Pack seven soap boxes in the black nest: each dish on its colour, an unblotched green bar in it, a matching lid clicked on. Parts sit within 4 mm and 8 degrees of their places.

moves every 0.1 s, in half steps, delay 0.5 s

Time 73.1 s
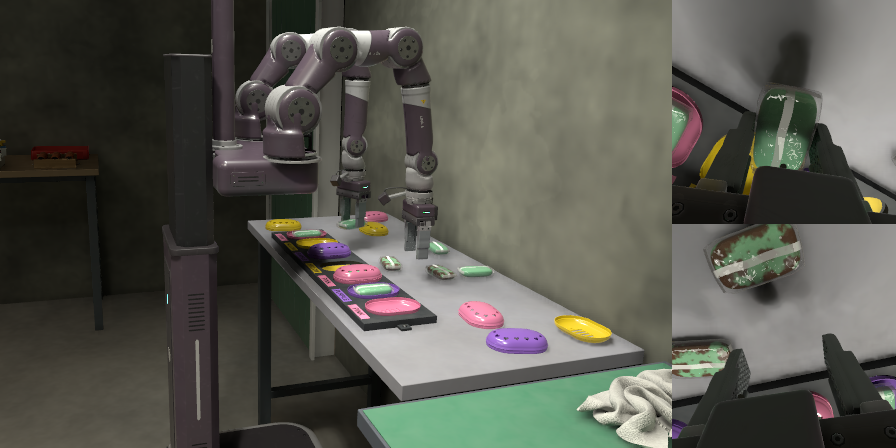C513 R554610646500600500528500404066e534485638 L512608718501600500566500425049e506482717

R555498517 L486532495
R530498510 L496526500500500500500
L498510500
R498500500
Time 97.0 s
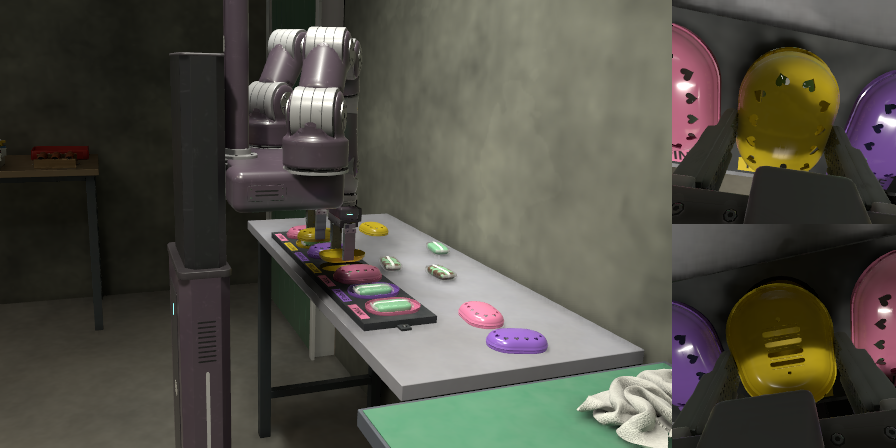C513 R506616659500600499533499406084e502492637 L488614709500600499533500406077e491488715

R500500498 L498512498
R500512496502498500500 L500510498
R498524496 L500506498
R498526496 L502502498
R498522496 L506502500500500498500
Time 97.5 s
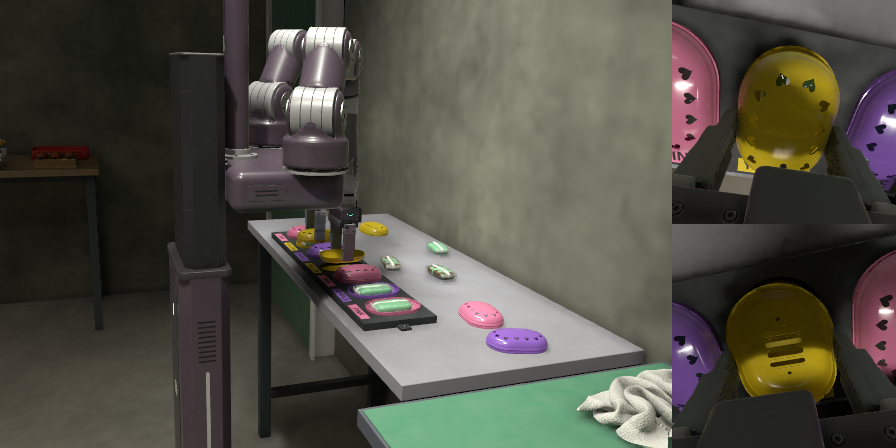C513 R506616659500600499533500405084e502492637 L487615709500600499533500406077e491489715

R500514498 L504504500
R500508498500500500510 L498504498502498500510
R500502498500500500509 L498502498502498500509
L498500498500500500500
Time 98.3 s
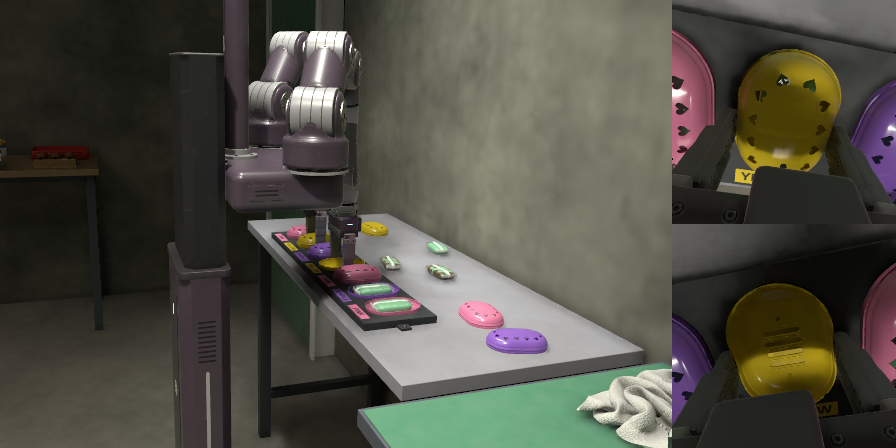C513 R506622659500600500533500406084e503498639 L488619710500600500534500406087e492493716

R498484498 L504474498
R498470498 L508456500500500500460
R500458498 L506464500500500500460
R498454498 L502486498500500500466
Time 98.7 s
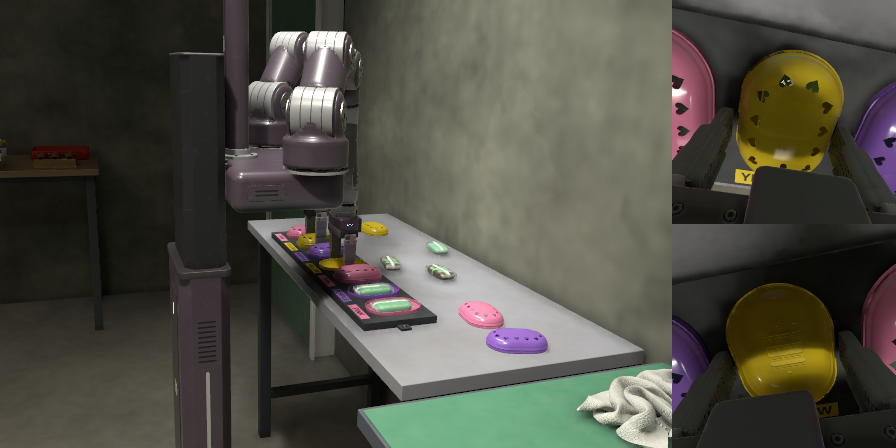C513 R507622659500600500534500406093e503498639 L488619710500600500534500406086e492493716

R498460498 L500506498
R500470498 L500518500
R500480500 L500524498
R500488500 L498524498
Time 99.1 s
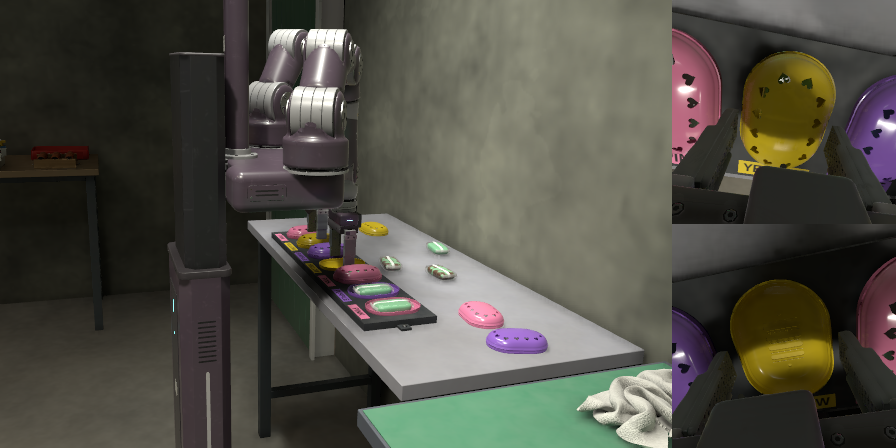C513 R506618659500600500533500406093e502495638 L489613710500600500533500406063e492488714

R500494500 L498526498
hold
R502500502 L502500502500500500500
hold
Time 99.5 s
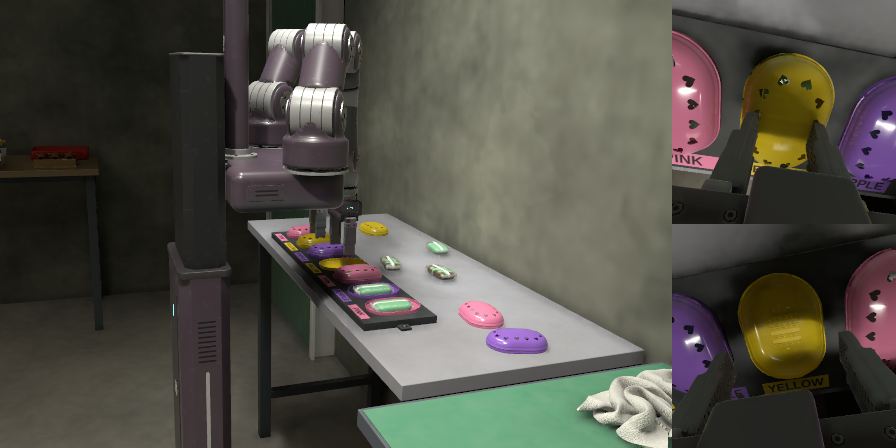C513 R506611659500600500533500406093e502488636 L489614710500600500533500406044e492488714

R500498500
hold
hold
R519498477500520500500 L498484498
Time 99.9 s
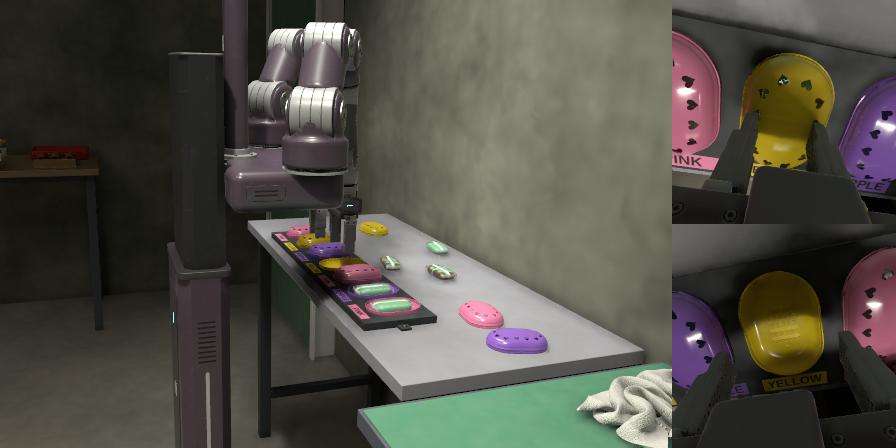C513 R506610658500600500533500406093e502487635 L489614710500600499533499406044e492488715

R543498457500540500497 L500470498502498502500
R566498436500550500500 L516474497504490502500
R579500421500552498500 L534488494502480500511
R585500415500554498500 L562494494500468500500
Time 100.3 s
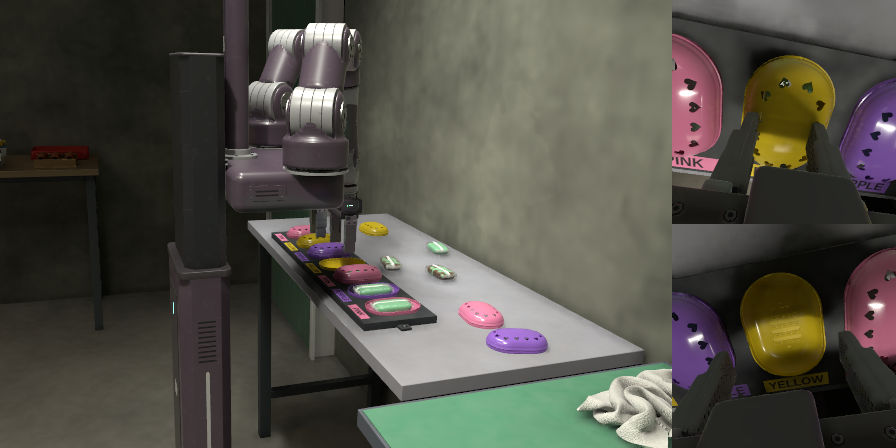C513 R506610659500600500533500406093e502487635 L489614710501600499533499406044e492488715

R579500421498550500500 L578492495500460500500
R551498449498532500500 L558494496500472500500
R519498477 L522496497
R500498494500502498500 L500498500500498498500
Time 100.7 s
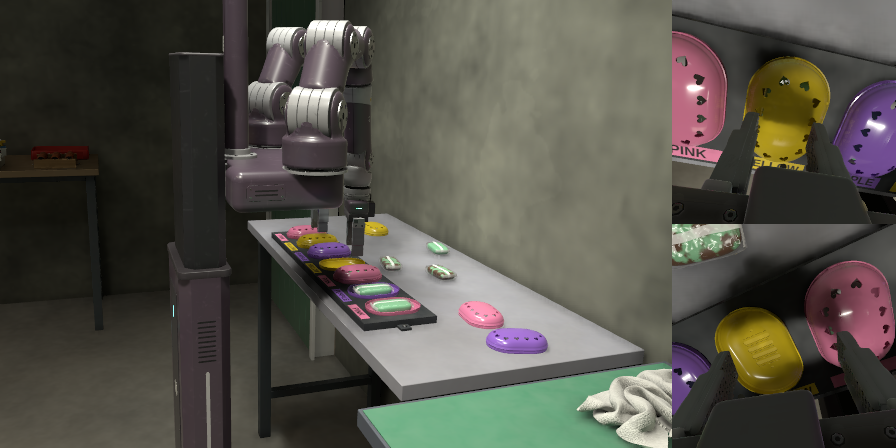C513 R516610649499600500507500400090e508485632 L491610710500600501538501407044e492484712

hold
hold
hold
R500500498
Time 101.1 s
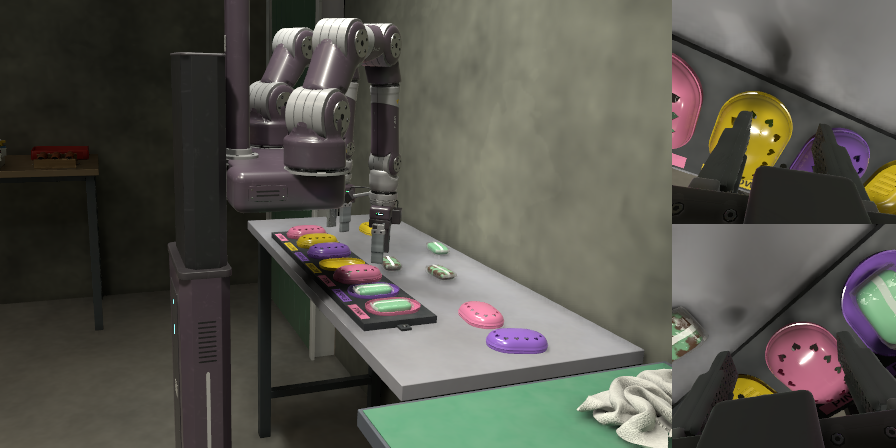C513 R530610637499600500478500402090e521484624 L504609709499600500557501418055e501483706

R507500490500504500500 L510498497500496500511
R536498462500524500500 L546498495500480500500
R562498436500540500500 L581498493500466500500
R560500440500538500500 L579498491500468500500
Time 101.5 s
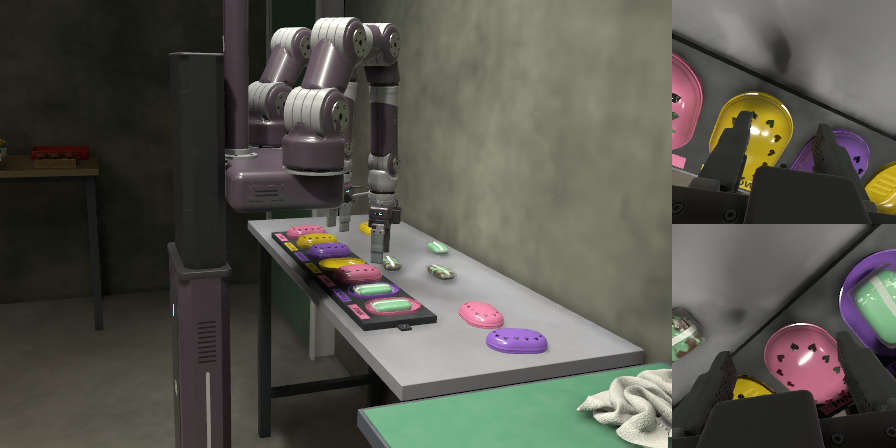C513 R529610637500600500478500403090e521484624 L504609709500600500557500418055e501483706

R545500455500528500500 L558498496500476500500
R532498466500522498500 L542496499502482500500
R528498470500520498500 L538496500502484500500
R528500470500518500500 L540498496500484500500
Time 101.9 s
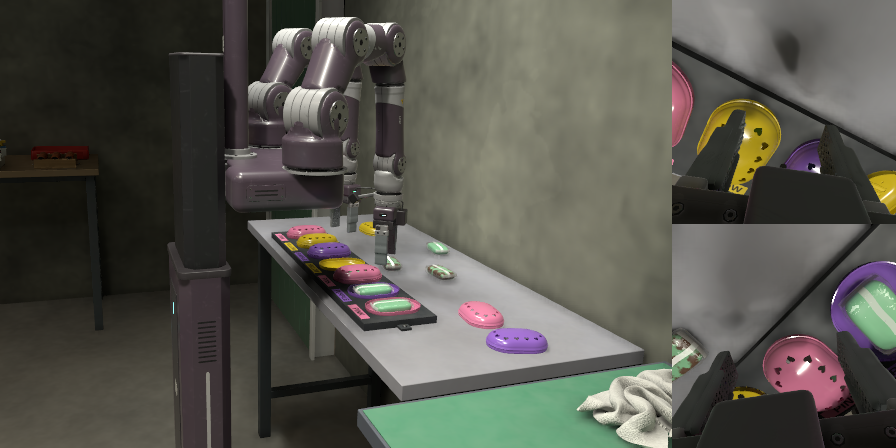C513 R534610632500600500467500405090e524484622 L510609709500600500564500423066e503483704

R545500455500528500500 L560498496502476500500
R568498432500542500500 L587498493502464500500
R581500419500550500500 L605498490502456500500
R586500413500554500500 L611498489500452500500
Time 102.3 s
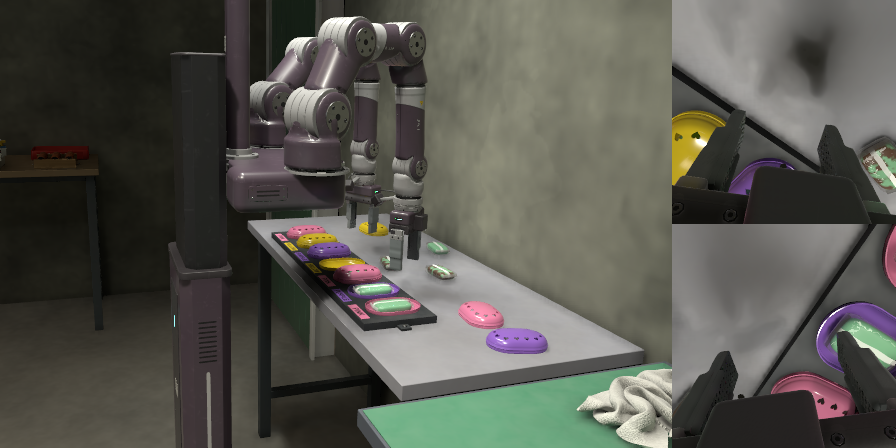C513 R543610623500600500449500414090e533484614 L522609708500600500576500436066e513483702

R584500413498554498500 L611498491500452498500
R583498415498554498500 L607498493500452498500
R573498424498552498500 L607498493500452498500
R558498441498548500500 L609498493500452498500
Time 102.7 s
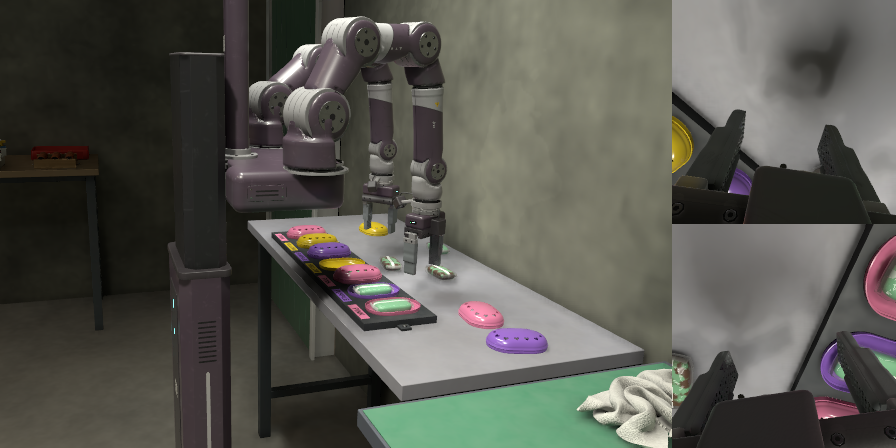C513 R554610613499600501430500428090e540484606 L536609708500600500588501452066e519485698

R534498464498534500500 L595498492500456498500
R513498485 L572498494500458496500
L542500497500470496500
L518498499
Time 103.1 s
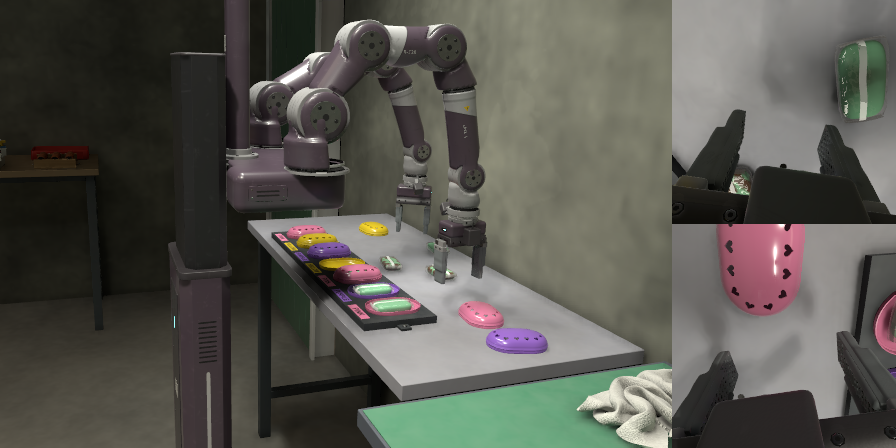C513 R573610594500600501407500464090e551486588 L562609706499600500599501489066e529494691

hold
hold
L496500500500500500500
hold
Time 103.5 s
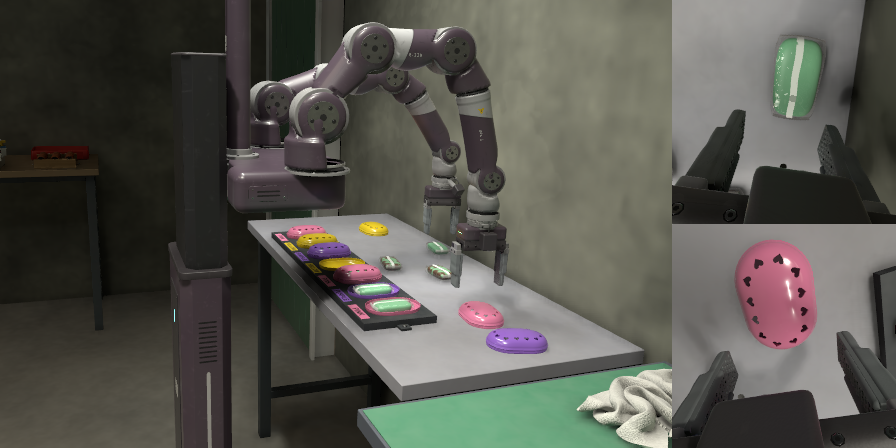C513 R578610589499600500402499479090e553487585 L578609704499600500599501516066e532501688

L498498500
R498498502
hold
hold
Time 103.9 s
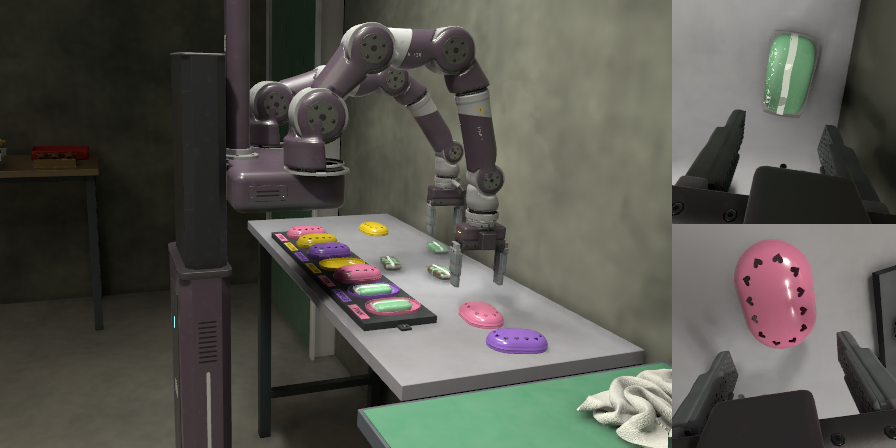C513 R578610589500600500402500478090e553487585 L579609704500600500598500518066e533503688

R498502498 L498502504
R503520484 L495520522500494500500
R506540472500502498500 L490540539500488500500
R506550470 L490550539500488500500
R503550478 L492550532500490498500
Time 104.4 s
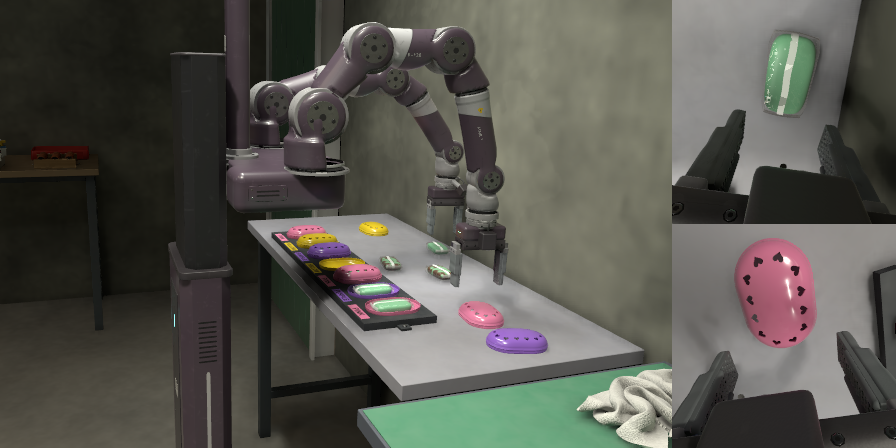C513 R578610590500600500402500478090e553487585 L579609704500600500598500519066e533503688

R501542488 L495540518
R500530494 L496528506
R498516498 L496516500
R498508500500500500480 L498508498500500500479
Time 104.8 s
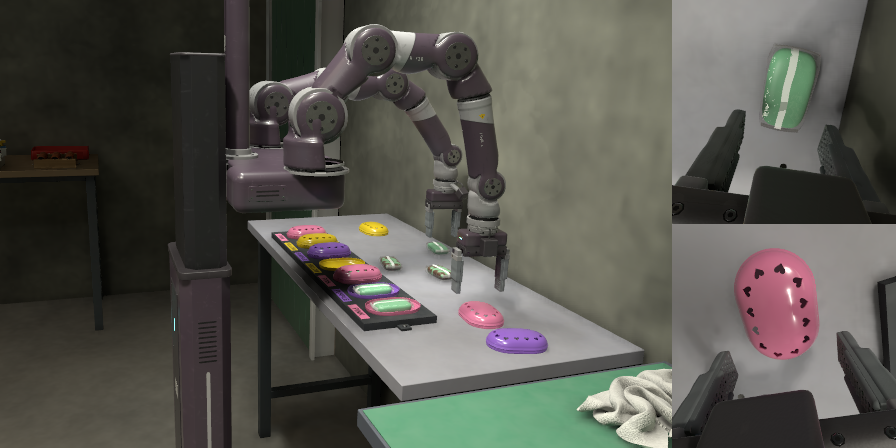C513 R579614587500600500402500479090e555491583 L578613708499600500597501522066e533507690

R498502500
L498500500
hold
R498494500 L498494500
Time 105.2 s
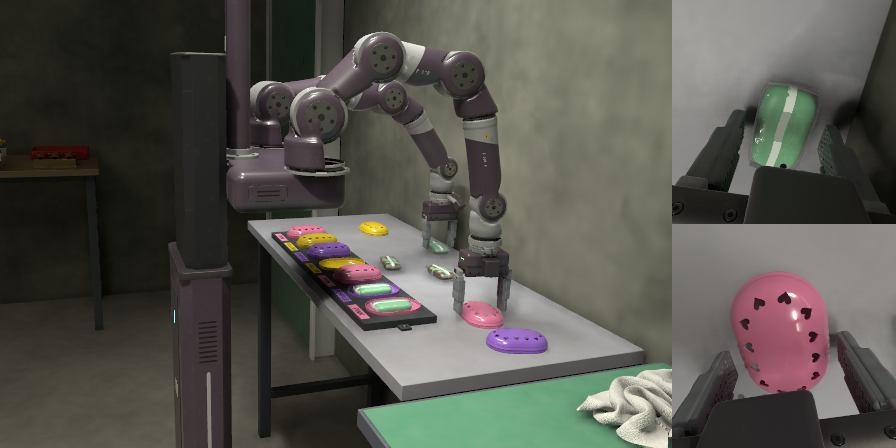C513 R580623584500600500402500479090e558499581 L578622713500600500596500527066e533516693

R498470500 L498472500500500500496
R496446500500498500500 L496446498
R486438499500484500500 L485438489500510500500
R472446498500466500500 L471444478500524500500
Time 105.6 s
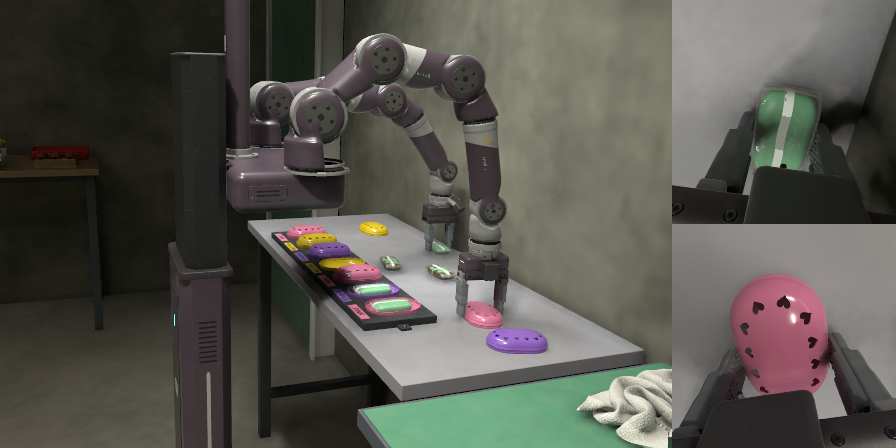C513 R579624584500600500402500479074e559500581 L578623713500600500596500527049e533517693

R452460499500448500500 L450458463500536500500
R434474500500434500500 L431472448500544502500
R424486499500428500500 L416484437500550502500
R420494499498426502500 L412492434500550502500
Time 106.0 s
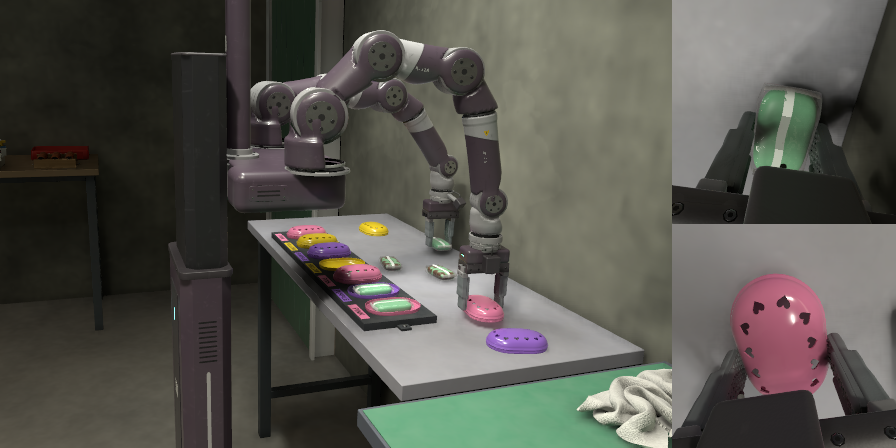C513 R579617584500600500403500478073e556492581 L577617712500600500596500526049e532508693

R418496499498426502500e464492506 L410496434498550502500e493476486
R416498499500426500500e446496501 L410498432498550502500e495484488
R416500499500428500500e444498501 L408498432500550502500e494470468
R418500497500430502500e472498506 L410498432500550500500e492478465
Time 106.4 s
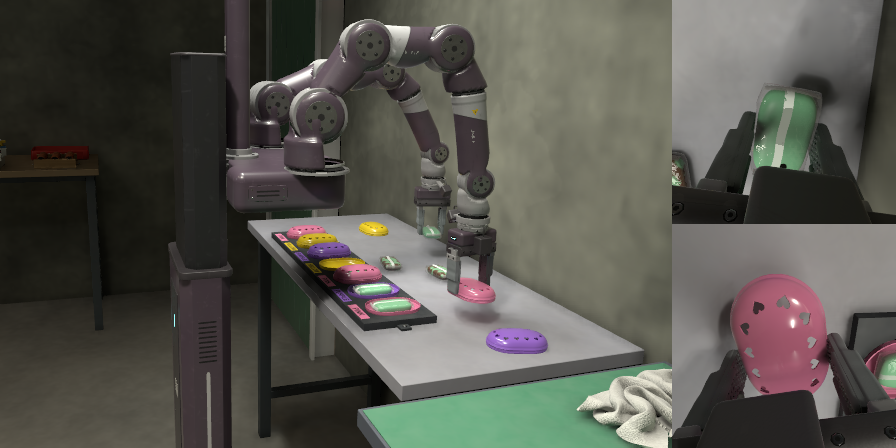C513 R571610584501600500415501447073e551486581 L568610706501600501600499504049e530497690

R426500497500436502500e493498510 L422498439498544500500e492486469
R436500498498444500500e497498512 L433498450500538502500
R444502499498446500500 L435498452500536502500
R450506499500446500500 L425500445500540502500
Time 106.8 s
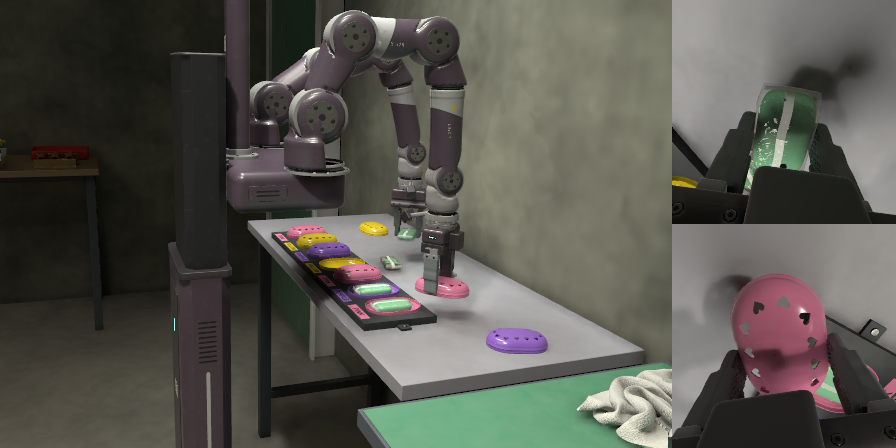C513 R554610584501600500455500411073e543483582 L550609692500600500595500468049e527487684

R458512499500448500500 L414500437500546500500
R474522498500468500500 L410502434500550500500
R490528499 L414504439498550500500
R498520500 L431506450498546502500
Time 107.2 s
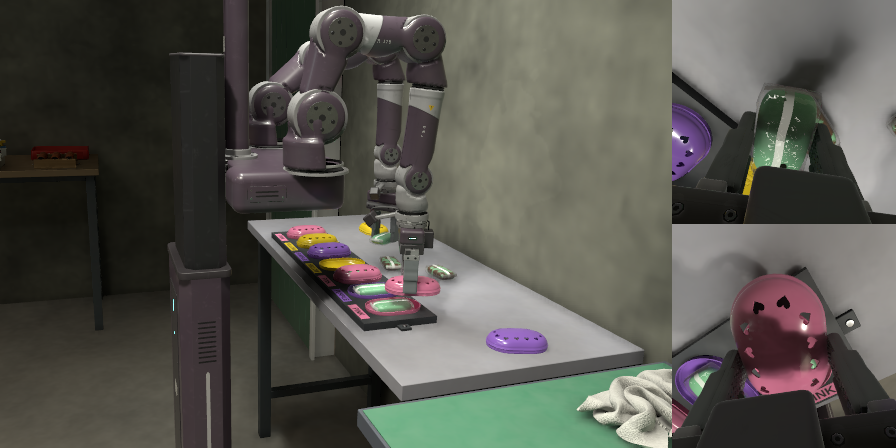C513 R539610583501600500499500400073e538483583 L534609680501600500580500440049e526483678

L450510463498538502500
R500498500500500500505 L473522480500522500500
L488532493
L498524500
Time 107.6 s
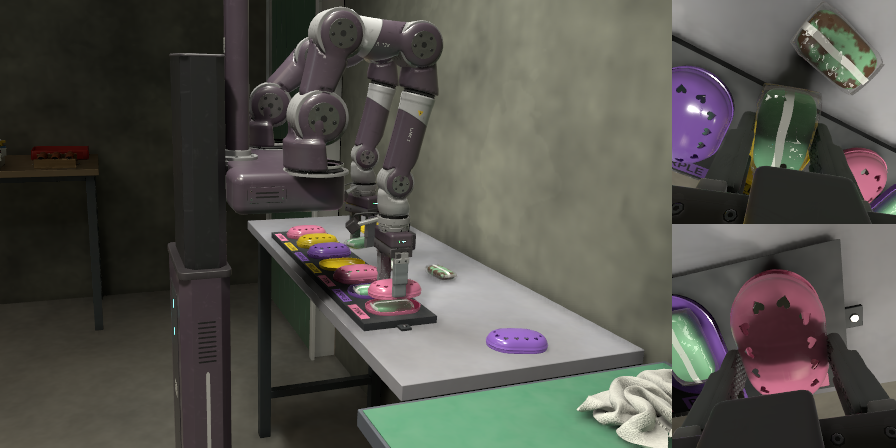C513 R531613583501600500532500405073e538486585 L517609667500600501557501418049e525484667

Le445494509
Le443484509
R496498500500500500490 Le441482508
Le441482508
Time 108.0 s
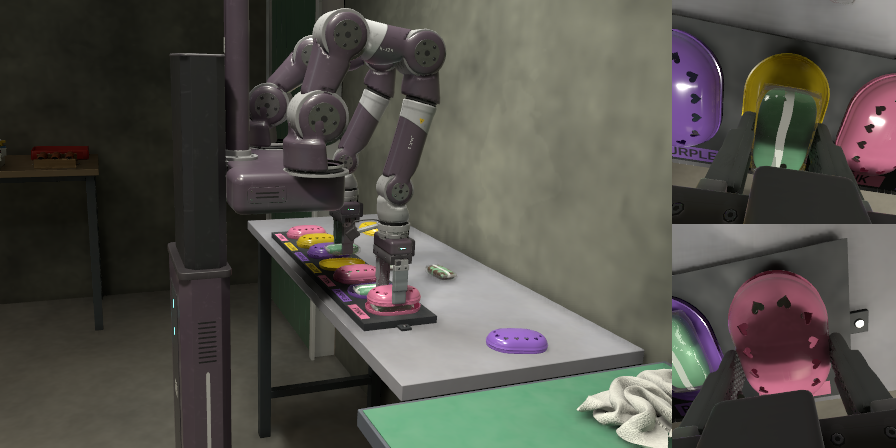C513 R531615583500600500533500406076e539489586 L507612660500600501533501406049e526489658

L498498500e441482508
Le441482508
Le441482508
Le441482508
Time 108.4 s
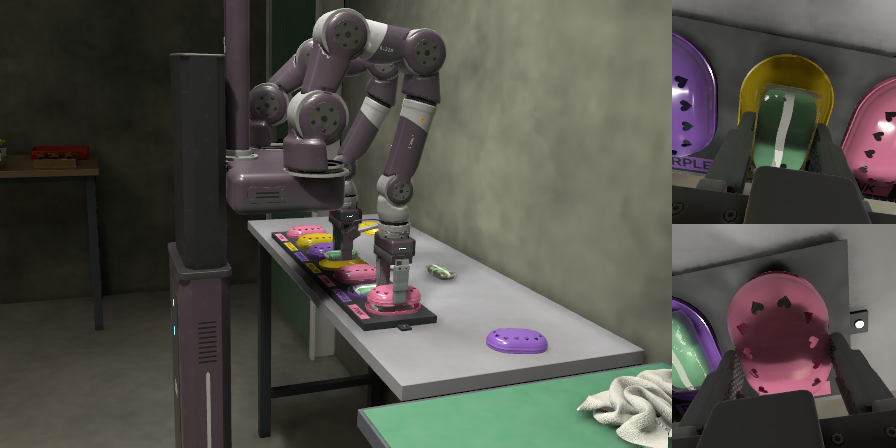C513 R531615583500600500533500406077e539489586 L507615660500600501533501406049e528493658

Le441482508
Le441482508
Le441482508
Le441482508
Le441482508
Le441482508
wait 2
R496504500 L498498500498500500500
R494508500
R494512500
R496512500 L498500500
R498510500 L500512502
R500506502 L502522502
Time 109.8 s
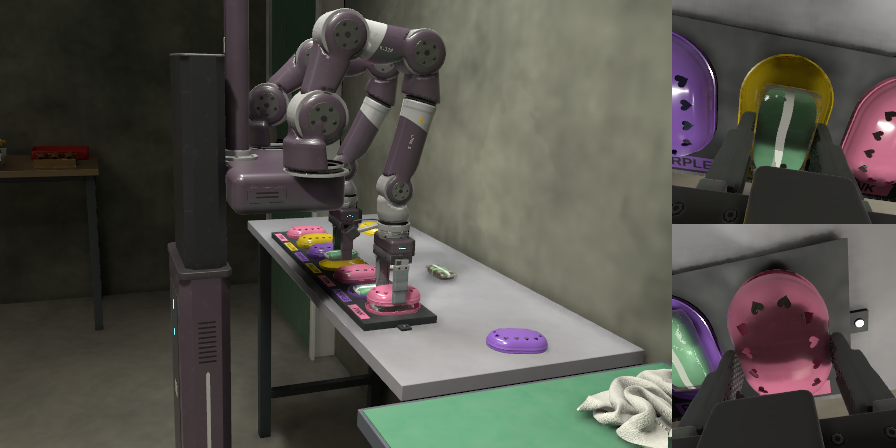C513 R531615583500600500533500406077e539489586 L507615659500600501533501406049e528493658

R502504502 L500526502500498500500
R504502502 L498520500
L496512500
R498502500500500500510 L498506500500500500510
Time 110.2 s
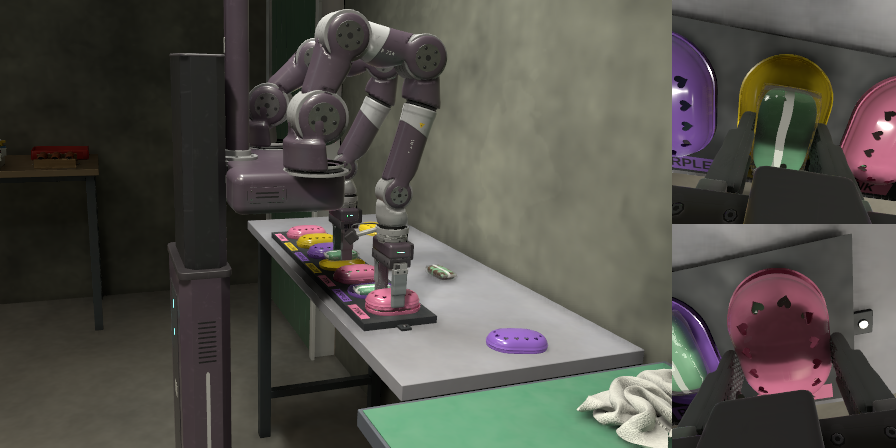C513 R530618583500600500533500406077e540491586 L507615659500600500533500406049e528493658

R498502500500500500509 L498502500500500500506
hold
hold
R498494500
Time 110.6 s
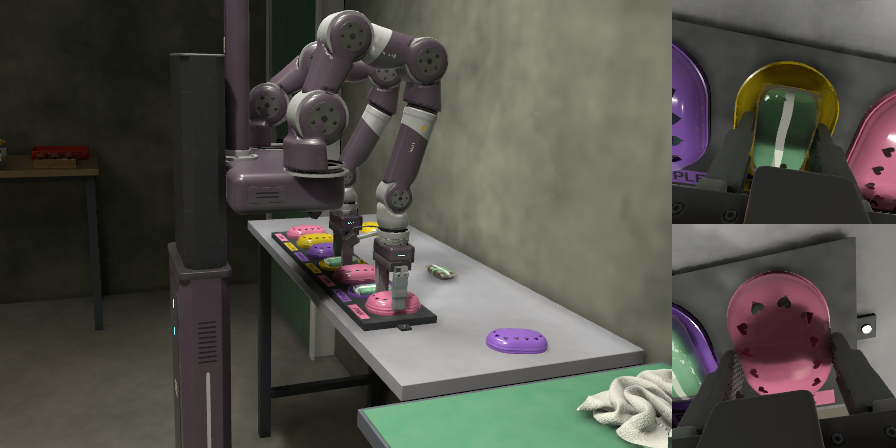C513 R531619583500600500533500406077e541493586 L507620660500600500534500406049e529498659

R504474502 L498486500
R510456503500500498460 L498472500
R506466502500500498460 L498460500
R500488502500500500487 L498456500
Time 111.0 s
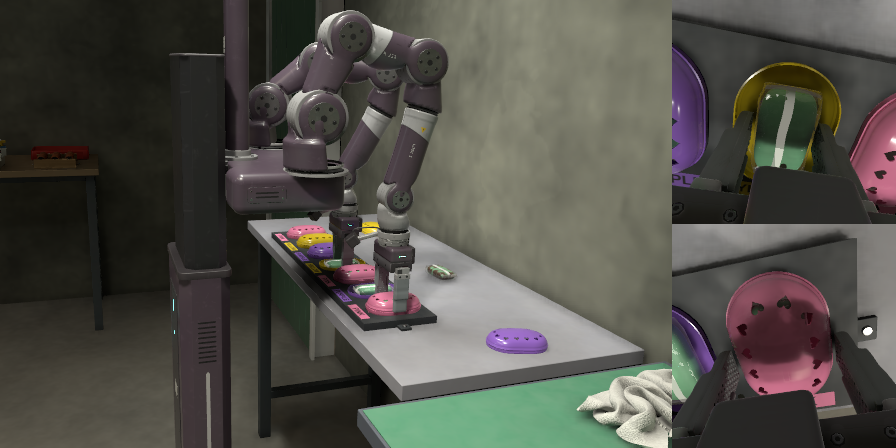C513 R531620583500600500533500406086e541493586 L507621660500600500534500406054e530499658

R498506500 L500460500
R500516500 L500468502
R498522500 L500478502
R498526500 L498488500
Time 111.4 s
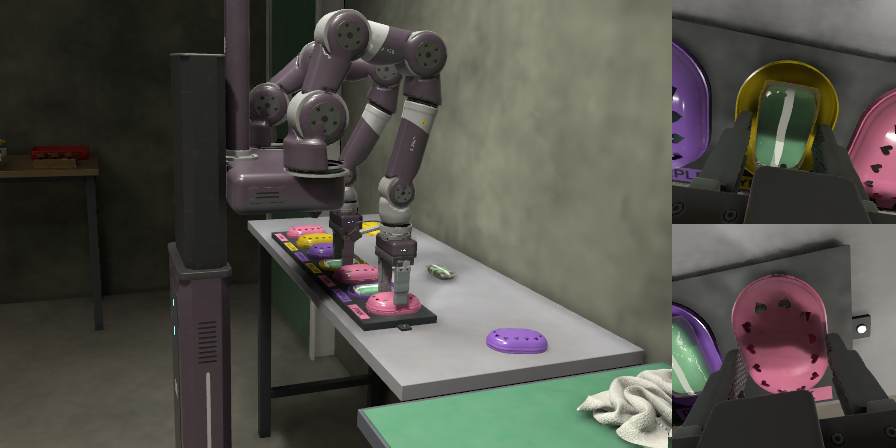C513 R532615584500600500533500406057e539488586 L507618660500600500534500406055e529496658

R498526500
L502498500
hold
hold
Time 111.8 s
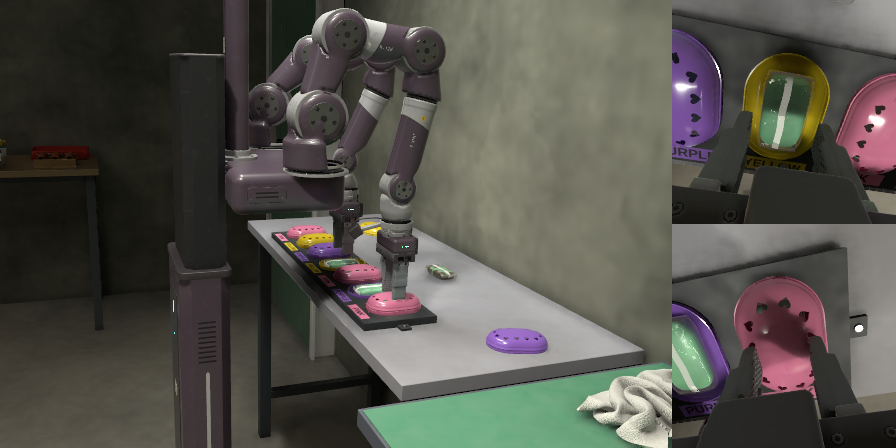C513 R532615584500600500533500406044e539488586 L507610660500600500534500406055e525487659

hold
hold
hold
L504498500
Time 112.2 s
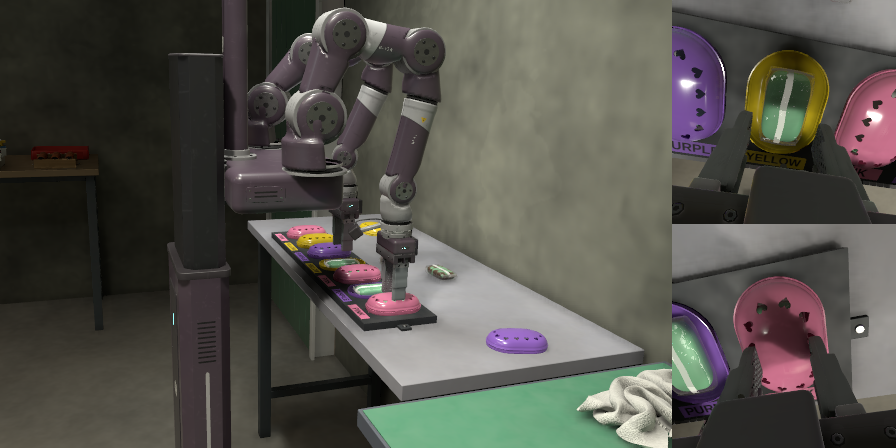C513 R532615584500600501533501406044e540488585 L507609660500600500534500406055e525485659

hold
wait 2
R500498500 L508504525500484500518
R502476500 L517508553500466500535
R510468493498502500500 L525506584500456500500
